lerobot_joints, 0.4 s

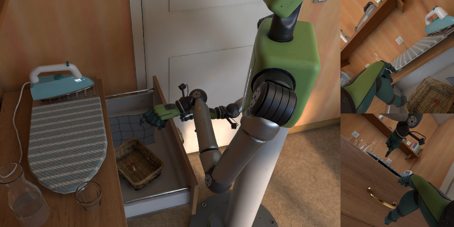R joints -32 26 -25 103 21 26 -11, 330 -112 130, 71 35 -61, 55 27 79, 96, tips 15 -12 123, 21 106 124, 4 106 125, -13 107 122, -28 104 102. L joints 16 11 -59 115 -52 -105 71, 461 83 285, 45 28 -85, -72 -45 -53, 48, tips 14 -4 124, 15 -91 125, 6 -44 74, -10 -40 66, -21 -39 60. Camera 171 916 1175, 18 -71 -68, -97 -25 0
{"right_j1.pos": -31.8, "right_j2.pos": 26.4, "right_j3.pos": -25.5, "right_j4.pos": 103.1, "right_j5.pos": 20.6, "right_j6.pos": 26.4, "right_j7.pos": -11.4, "right_grip.pos": 100, "right_thumb_x.pos": 15.0, "right_thumb_y.pos": -12.0, "right_thumb_z.pos": 123.1, "right_index_x.pos": 21.1, "right_index_y.pos": 105.7, "right_index_z.pos": 124.2, "right_middle_x.pos": 4.0, "right_middle_y.pos": 106.3, "right_middle_z.pos": 125.3, "right_ring_x.pos": -12.5, "right_ring_y.pos": 106.7, "right_ring_z.pos": 121.6, "right_little_x.pos": -28.1, "right_little_y.pos": 104.4, "right_little_z.pos": 102.2, "left_j1.pos": 16.3, "left_j2.pos": 11.2, "left_j3.pos": -58.8, "left_j4.pos": 115.5, "left_j5.pos": -51.8, "left_j6.pos": -105.1, "left_j7.pos": 70.9, "left_grip.pos": 50, "left_thumb_x.pos": 14.2, "left_thumb_y.pos": -3.8, "left_thumb_z.pos": 123.6, "left_index_x.pos": 14.7, "left_index_y.pos": -90.7, "left_index_z.pos": 124.9, "left_middle_x.pos": 6.4, "left_middle_y.pos": -43.7, "left_middle_z.pos": 74.4, "left_ring_x.pos": -9.9, "left_ring_y.pos": -40.3, "left_ring_z.pos": 66.2, "left_little_x.pos": -21.1, "left_little_y.pos": -39.0, "left_little_z.pos": 59.6}

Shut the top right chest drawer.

{"right_j1.pos": -29.0, "right_j2.pos": 25.3, "right_j3.pos": -27.0, "right_j4.pos": 98.7, "right_j5.pos": 20.0, "right_j6.pos": 27.6, "right_j7.pos": -10.8, "right_grip.pos": 100, "right_thumb_x.pos": 14.9, "right_thumb_y.pos": -12.0, "right_thumb_z.pos": 123.1, "right_index_x.pos": 21.1, "right_index_y.pos": 105.6, "right_index_z.pos": 124.3, "right_middle_x.pos": 3.9, "right_middle_y.pos": 106.3, "right_middle_z.pos": 125.3, "right_ring_x.pos": -12.6, "right_ring_y.pos": 106.7, "right_ring_z.pos": 121.6, "right_little_x.pos": -28.2, "right_little_y.pos": 104.3, "right_little_z.pos": 102.2, "left_j1.pos": 16.3, "left_j2.pos": 11.1, "left_j3.pos": -58.7, "left_j4.pos": 115.6, "left_j5.pos": -51.8, "left_j6.pos": -105.2, "left_j7.pos": 70.6, "left_grip.pos": 51, "left_thumb_x.pos": 14.8, "left_thumb_y.pos": -3.0, "left_thumb_z.pos": 124.0, "left_index_x.pos": 14.8, "left_index_y.pos": -90.4, "left_index_z.pos": 125.2, "left_middle_x.pos": 6.4, "left_middle_y.pos": -43.8, "left_middle_z.pos": 73.8, "left_ring_x.pos": -10.0, "left_ring_y.pos": -40.3, "left_ring_z.pos": 65.8, "left_little_x.pos": -21.1, "left_little_y.pos": -39.1, "left_little_z.pos": 58.7}
